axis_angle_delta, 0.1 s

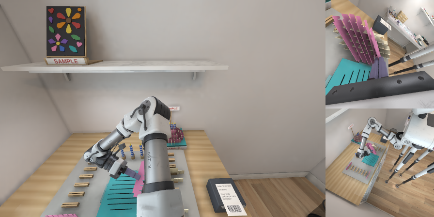R 548 102 133, -25 -86 -45, -67 -18 72, 1. Base. Camera 261 -3 652, 87 -3 -49, -4 -100 0

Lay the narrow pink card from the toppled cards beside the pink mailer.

position: 0.1 1.5 1.2; gripper: 0.0
base: 0.0 0.0 0.0
